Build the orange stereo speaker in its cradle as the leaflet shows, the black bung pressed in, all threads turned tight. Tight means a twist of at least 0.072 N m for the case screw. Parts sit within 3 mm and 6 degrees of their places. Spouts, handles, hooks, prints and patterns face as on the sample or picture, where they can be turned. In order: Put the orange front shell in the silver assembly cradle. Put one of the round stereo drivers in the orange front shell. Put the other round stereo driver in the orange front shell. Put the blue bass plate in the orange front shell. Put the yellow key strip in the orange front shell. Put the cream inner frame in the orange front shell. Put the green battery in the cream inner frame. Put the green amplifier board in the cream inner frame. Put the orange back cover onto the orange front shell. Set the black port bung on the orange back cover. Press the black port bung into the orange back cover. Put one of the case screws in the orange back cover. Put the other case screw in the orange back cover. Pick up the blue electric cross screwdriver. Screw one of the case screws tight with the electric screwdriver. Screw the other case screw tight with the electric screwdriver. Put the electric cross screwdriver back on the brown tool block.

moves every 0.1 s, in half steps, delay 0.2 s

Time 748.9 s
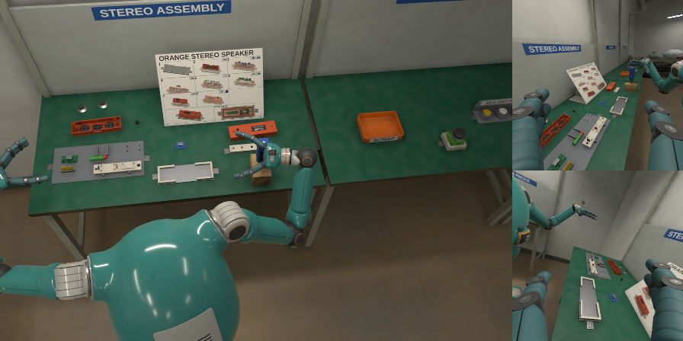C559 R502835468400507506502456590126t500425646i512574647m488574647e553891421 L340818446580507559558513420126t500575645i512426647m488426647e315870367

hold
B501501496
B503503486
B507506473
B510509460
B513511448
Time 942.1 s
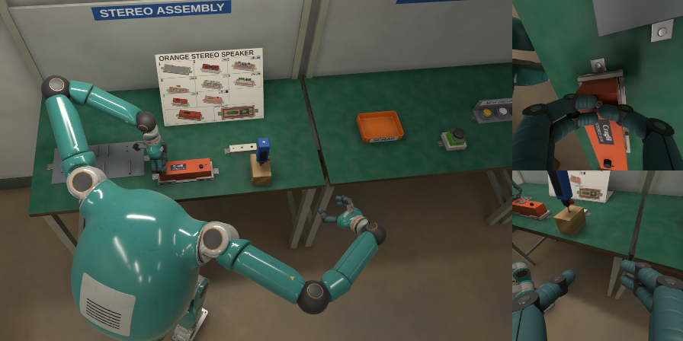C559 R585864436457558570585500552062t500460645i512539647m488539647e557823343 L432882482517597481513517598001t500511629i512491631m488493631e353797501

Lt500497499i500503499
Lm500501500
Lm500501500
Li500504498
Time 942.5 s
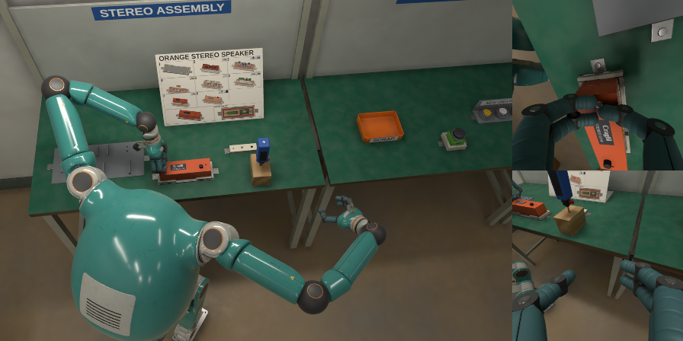C559 R585864436457558570585500552062t500460645i512539647m488539647e557823343 L432882482517597481513517598000t500509628i512491630m488494629e353797501

Lt500498499m500501500
L500500500502500501500
L500500500503500505500
L501500498508500509500
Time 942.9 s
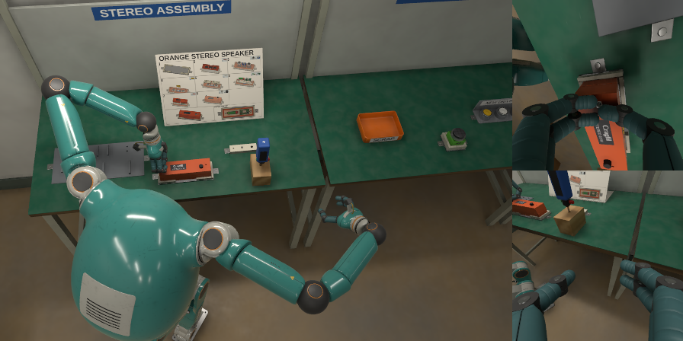C559 R585864436457558570585500552062t500460645i512539647m488539647e557823343 L432882482516597481513517598000t500509628i512491630m488495629e353797501

L501500498511500512500
L501500498510500513500
L501502498510500513500
L501500498511500515500
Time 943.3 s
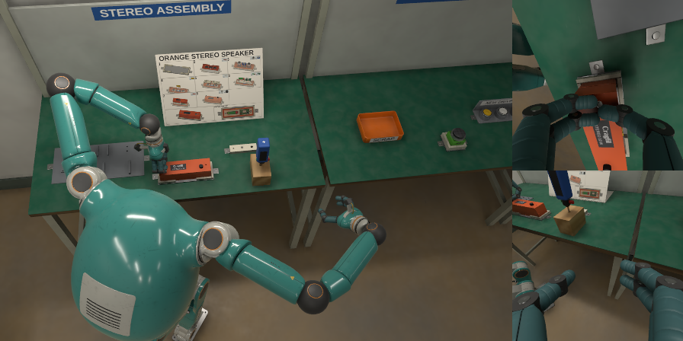C559 R585864436457558570585500552062t500460645i512539647m488539647e557823343 L432882482509599487512512599000t500509628i512492630m488496629e358795502

L501500498513500513500
L501500498511500512500
L501500498510500513500e544480497
L501500498510500513500
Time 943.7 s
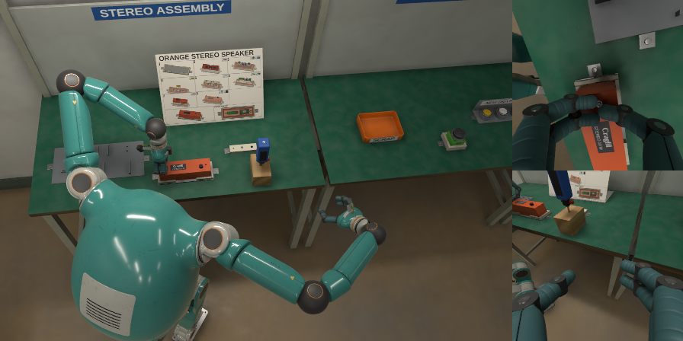C559 R585864436457558570585500552062t500460645i512539647m488539647e557823343 L432882482499600496511504599000t500509628i512492630m488496629e367791503

L501500498510500513500
L500502500510500510500
L498502499506500508500
hold
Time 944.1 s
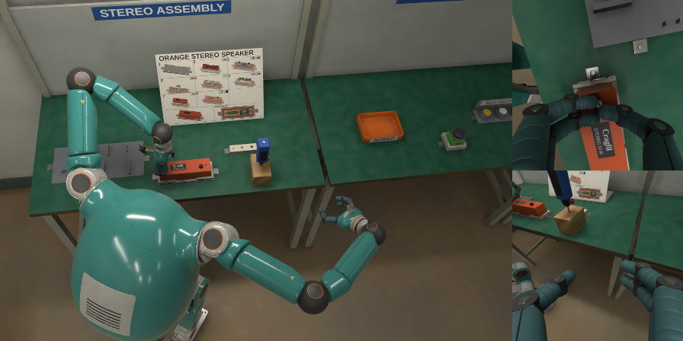C559 R585864436457558570585500552062t500460645i512539647m488539647e557823343 L432882482490599503510498599000t500509628i512492630m488496629e376788502

hold
L501500498
L501500498498500499500
L503498500
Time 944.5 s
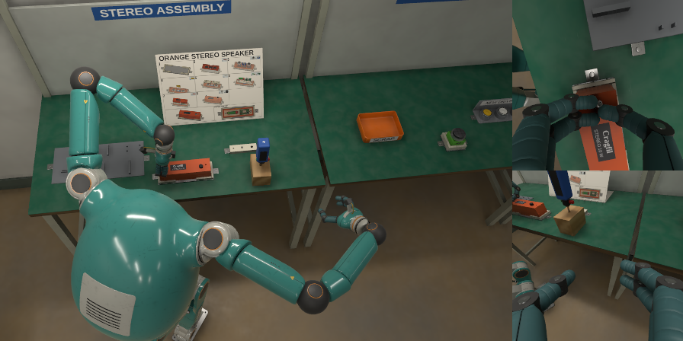C559 R585864436457558570585500552062t500460645i512539647m488539647e557823343 L432882482487599505510496599000t500509628i512492630m488496629e379787502

L503498500497500497500
L501498498497500495500
L500498500497500495500
L500500500497500495500t500498499m500501500
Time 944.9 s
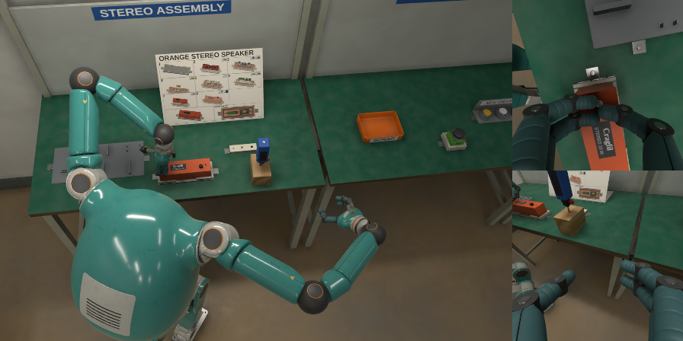C559 R585864436457558570585500552062t500460645i512539647m488539647e557823343 L432882481489599503510498599000t500509628i512492630m488496629e378787502

L501500498495500496500i500501500
L501498498495500496500i500501500
L503498500497500495500t500499500m500501500
L501500498497500495500i500501500
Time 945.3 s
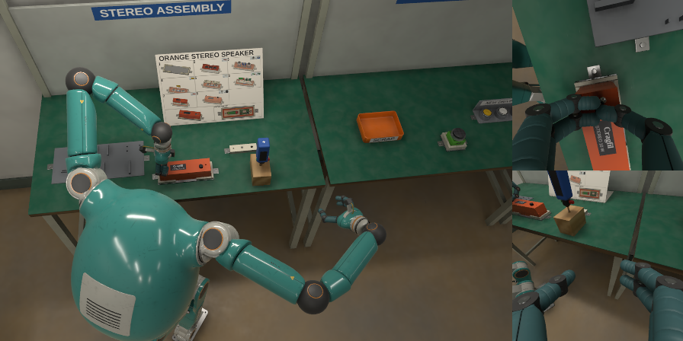C559 R585864436457558570585500552062t500460645i512539647m488539647e557823343 L432882481492600500510500599000t500507627i512495629m488496629e375788503

L501500498t500499500m500501500
Li500501500
Lt500498500
Li500501500m500502500
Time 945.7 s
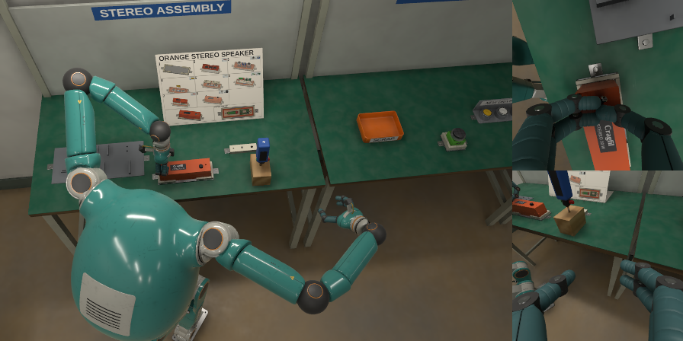C559 R585864436457558570585500552062t500460645i512539647m488539647e557823343 L433882481495600498510502599000t500507628i512495629m488496629e372789503

Lt500498499i500502499m500502499
L500498500t500500501i500500501m500501500
L500494500
L500492500
L500492500
L500492500t500502500i500498500m500497500
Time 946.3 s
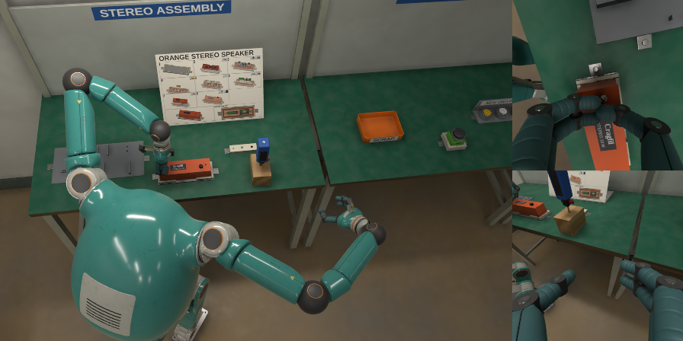C559 R585864436457558570585500552062t500460645i512539647m488539647e557823343 L433881481495600499510502599000t500507629i512495630m488496630e372789503

L500494500t500507500i500493500m500492500
Lt500509501i500490501m500489501
L500498500
Lt500504500i500495500
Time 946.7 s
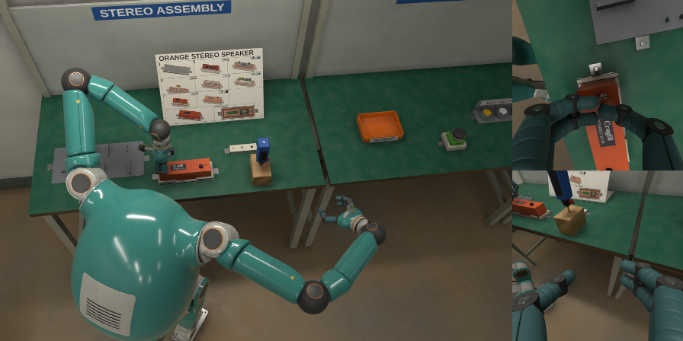C559 R585864436457558570585500552062t500460645i512539647m488539647e557823343 L433879481495600499510502599002t500511629i512491630m488492630e372788502

Lm500498500
hold
hold
L500500500500506500500t500499500i500501500m500501500
L499500502500512500500
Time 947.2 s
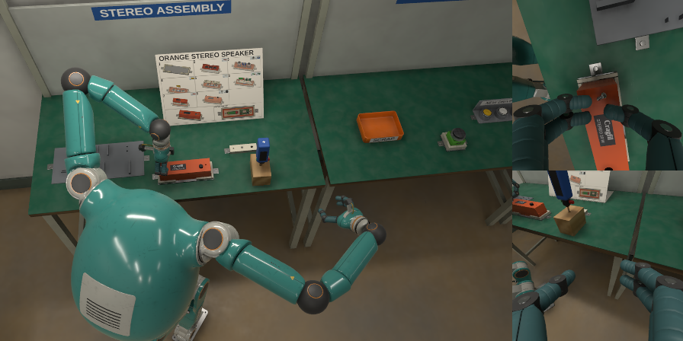C559 R585864436457558570585500552062t500460645i512539647m488539647e557823343 L433879481495600499510502599014t500516629i512485630m488485631e372788502

L497500503497520500500
L497500503497528500500
L497500503497534500500
L497500503498536499500
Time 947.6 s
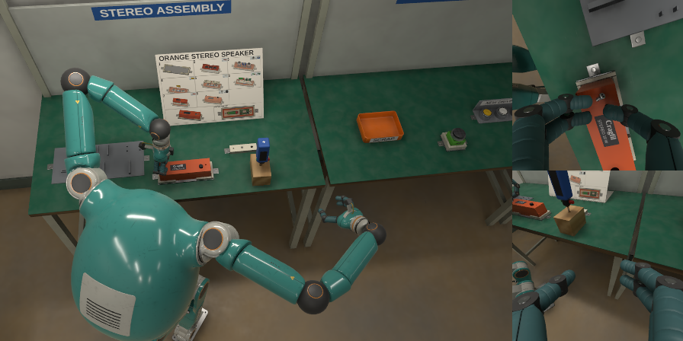C559 R585864436457558570585500552062t500460645i512539647m488539647e557823343 L433879481495600498522503598012t500515629i512486630m488486631e371789502

L496502505498536499500
L495502503497536500500e497502500
L496500505497536500500
L497500503497536500500
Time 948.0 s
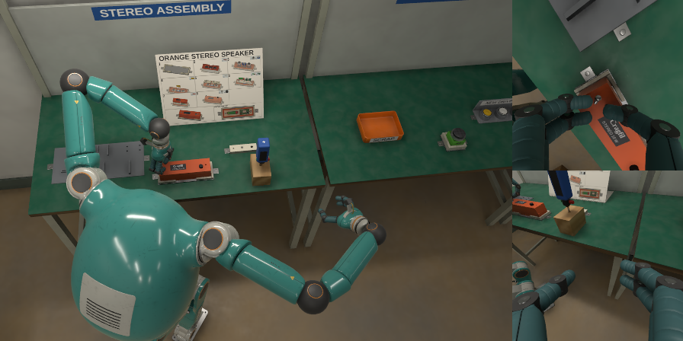C559 R585864436457558570585500552062t500460645i512539647m488539647e557823343 L432879482494600498547505588012t500515629i512486630m488486631e370791503

L497500503497536500500
L496500505497536500500
L496500505497534500500
L496500505498534499500
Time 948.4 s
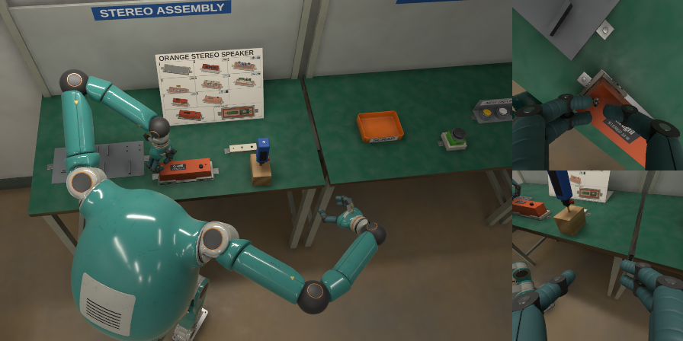C559 R585864436457558570585500552062t500460645i512539647m488539647e557823343 L431879483493600497570507571012t500515629i512486630m488486631e369792504

L497500503498536499500e498500499
L497502503497536500500
L497500503499534502500
L496500505499532502500
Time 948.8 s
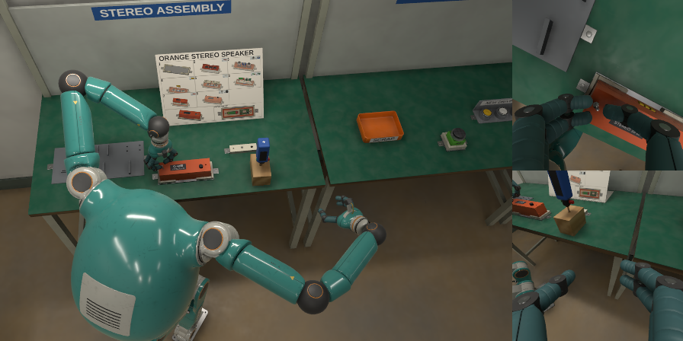C559 R585864436457558570585500552062t500460645i512539647m488539647e557823343 L430879484492600498586508550012t500515629i512486630m488486631e368793504

L497500503498524499500
L499500502498514499500
hold
L500500500500502500500
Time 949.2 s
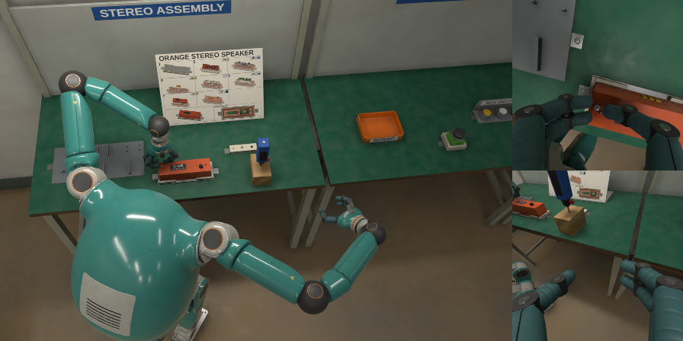C559 R585864436457558570585500553062t500460645i512539647m488539647e557823343 L430879484492600498595508531012t500515629i512486630m488486631e367794504

hold
hold
L500504500
L500506500501502498500
L500508500501504498500
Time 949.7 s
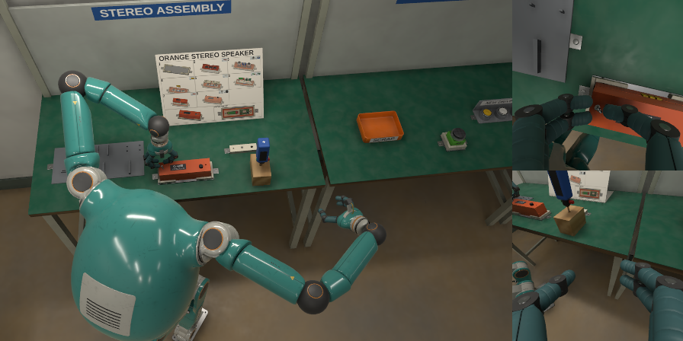C559 R585864436457558570585500552062t500460645i512539647m488539647e557823343 L429879484492600498595508529012t500515629i512486630m488486631e367794504

L498510499501504498500
L500510497
L500510500
L500508500
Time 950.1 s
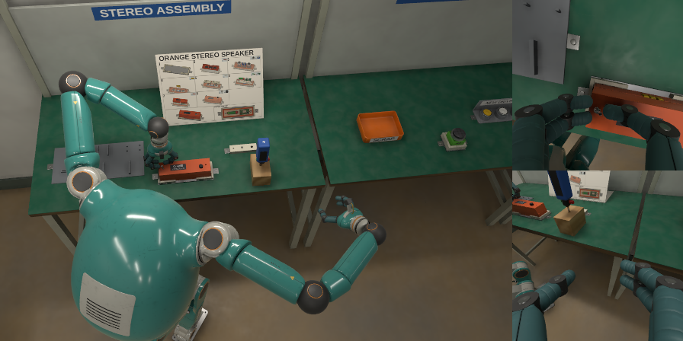C559 R585864436457558570585500552062t500460645i512539647m488539647e557823343 L429881484493600499596507527012t500515629i512486630m488486631e367795505

L500504500
hold
Lt500497501i500504500m500504500
Lt500496501m500505500
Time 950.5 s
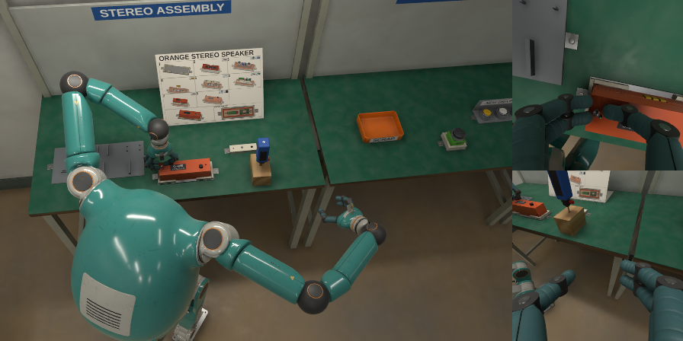C559 R585864436457558570585500552062t500460645i512539647m488539647e557823343 L430883484493600499596507527012t500515629i512486630m488486631e368796505

Li500505500m500505499
Lt500496500i500505500m500505500
Li500505500m500501500
Lt500502500i500505500
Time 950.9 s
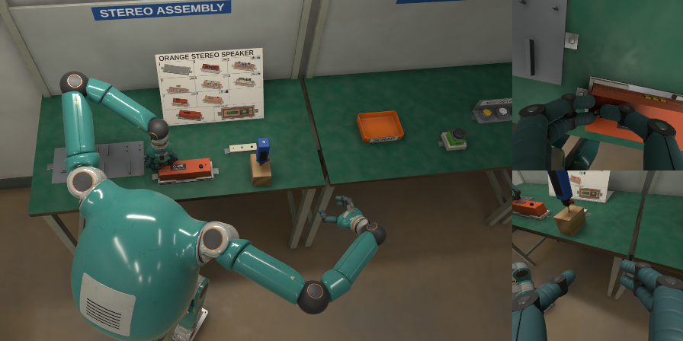C559 R585864436457558570585500552062t500460645i512539647m488539647e557823343 L430882484493600499596507527005t500511629i512490630m488490631e368796505

Lt500500499i500500499m500502498
L500502500t500498498i500500498m500504497
Lt500496497i500501498m500505497
Lt500496498m500504498
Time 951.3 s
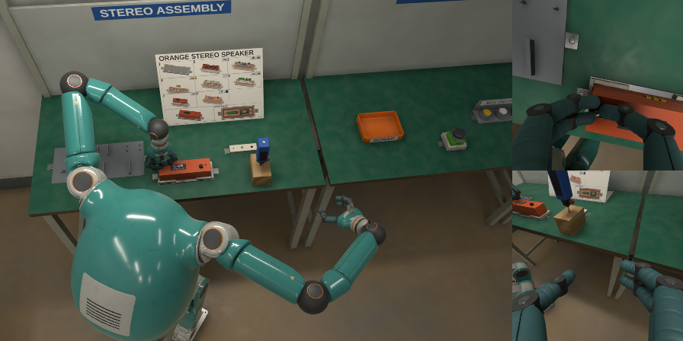C559 R585864436457558570585500552062t500460645i512539647m488539647e557823343 L429883484493600499596507527001t500511629i512495630m488491631e368796505

Lm500504499
hold
Li500501500m500505498
Lt500497499
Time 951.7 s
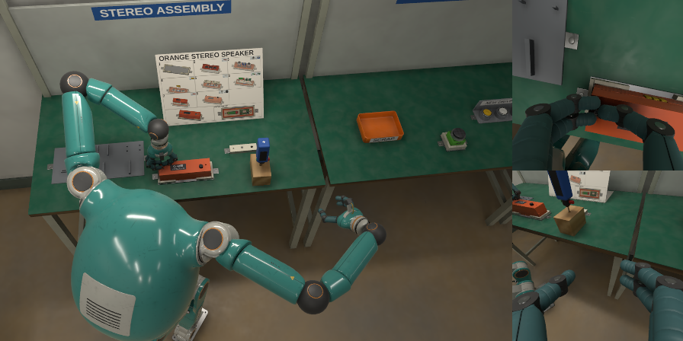C559 R585864436457558570585500552062t500460645i512539647m488539647e557823343 L430883484493600499596507527000t500509628i512495629m488491630e368796505

hold
hold
L500500500
L500498500
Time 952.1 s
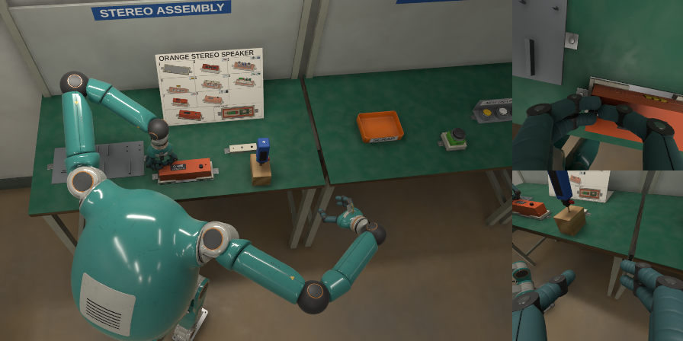C559 R585864436457558570585500552062t500460645i512539647m488539647e557823343 L430883484493600499596507527000t500509628i512496629m488492630e368796505

L500496500
L500494500
L500492500m500504499
L500490500t500498499i500499501m500502500
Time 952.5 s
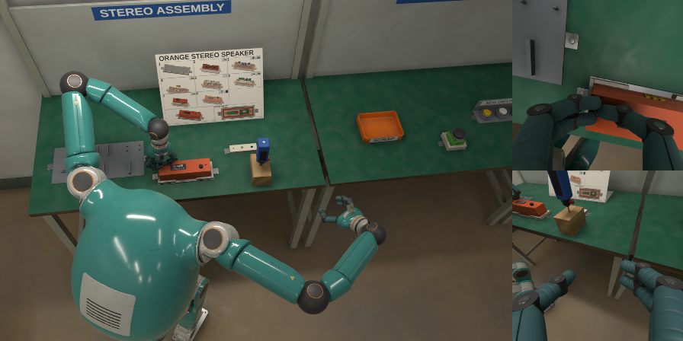C559 R585864436457558570585500552062t500460645i512539647m488539647e557823343 L430882484493600499596507527000t500509629i512496628m488492630e368795505

L500490500
L500494500i500500501m500501500
L500496500t500499500i500501500
Lt500498500m500502500
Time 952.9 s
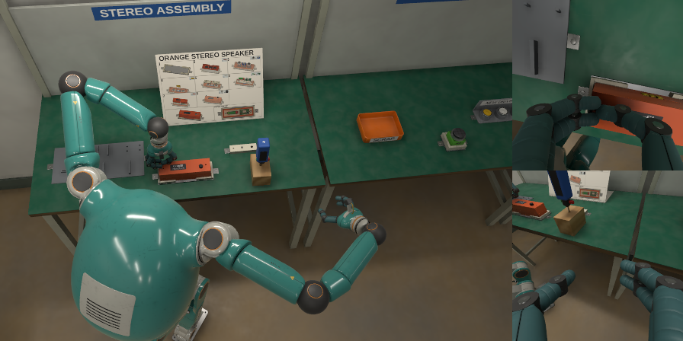C559 R585864436457558570585500552062t500460645i512539647m488539647e557823343 L430880484493600499596507527000t500507628i512495629m488495629e367795505

L500500500t500498499i500502499m500502499
Lt500497499i500502499m500503499
Lt500498500i500502500m500501500
L500500500t500500501i500500501m500500501
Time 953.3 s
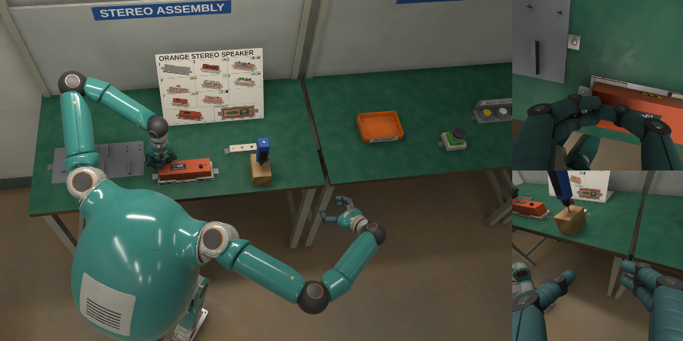C559 R585864436457558570585500552062t500460645i512539647m488539647e557823343 L430880484493600499596507527000t500506628i512496629m488496629e367794504

hold
Lt500501500i500499500m500499500
Lt500506500i500494500m500493500
Lt500511501i500487501m500487501
Lt500512501i500487501m500487501
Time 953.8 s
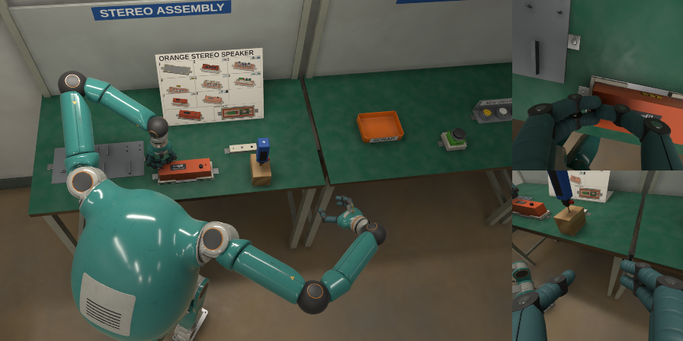C559 R585864436457558570585500552062t500460645i512539647m488539647e557823343 L430880484493600499596507527000t500507629i512495630m488495630e367794504

Lm500491500
Li500495500
hold
hold
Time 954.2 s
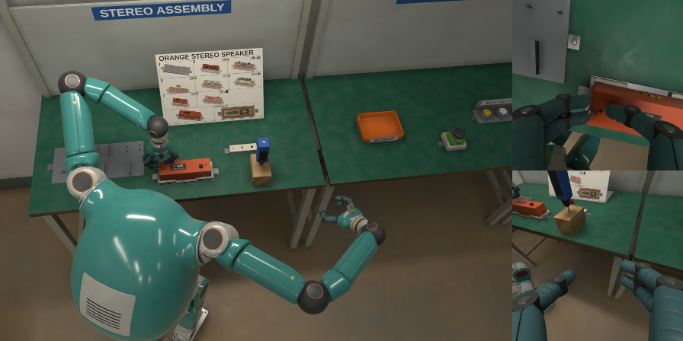C559 R585864436457558570585500552062t500460645i512539647m488539647e557823343 L430880484493600499596507527020t500519630i512483631m488482631e367794504

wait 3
L500498500
hold
L500498500
hold
hold
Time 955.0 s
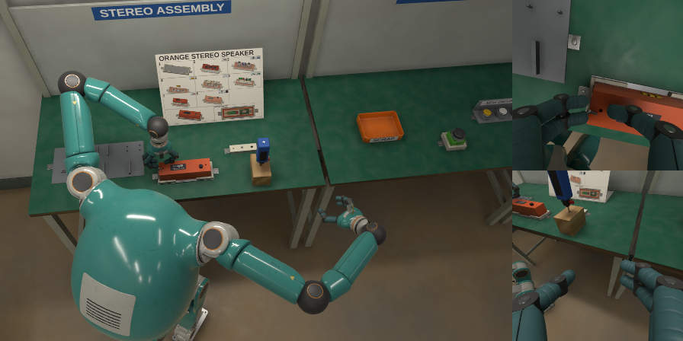C559 R585864436457558570585500552062t500460645i512539647m488539647e557823343 L429879484493600499596507527022t500520630i512481631m488481630e367794504

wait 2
L500500500500496500500t500494500i500505500m500505500
L498500499500490500500
L497500497500482500500i500505500m500505500
L495500496500474500500t500499499i500501499m500501500
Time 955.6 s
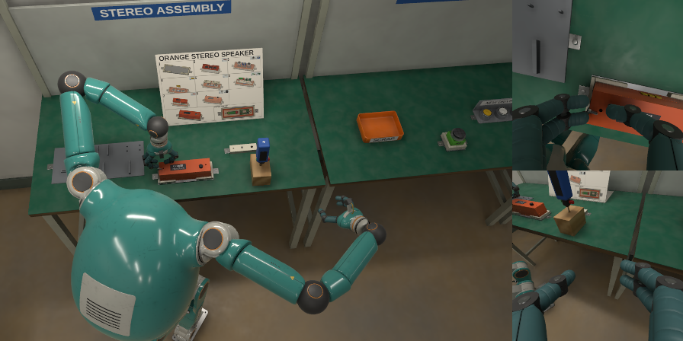C559 R585864436457558570585500552062t500460645i512539647m488539647e557823343 L429879484493600499595507529017t500517630i512483631m488483631e367794504

L494500495500470500500t500499500i500502500m500501500
L494500495499470502500t500500499i500502499m500501499
L494500495499470502500t500501500i500501500m500501500
L495500496500470500500t500499500
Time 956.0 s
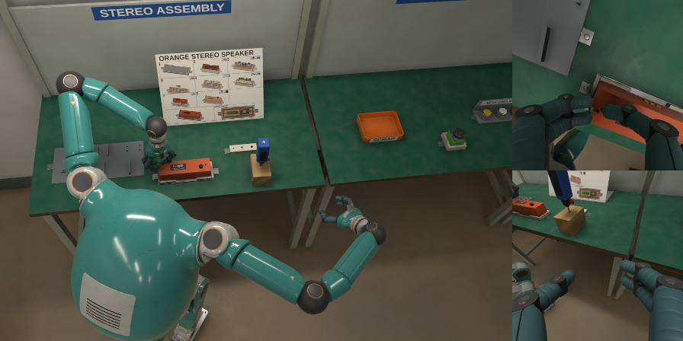C559 R585864436457558570585500552062t500460645i512539647m488539647e557823343 L428879483493600498588507547011t500514630i512486631m488486630e365794504

L495500496500470500500t500500501
L494500495499468502500e494492495
L494500495499470502500
L495500496500472500500
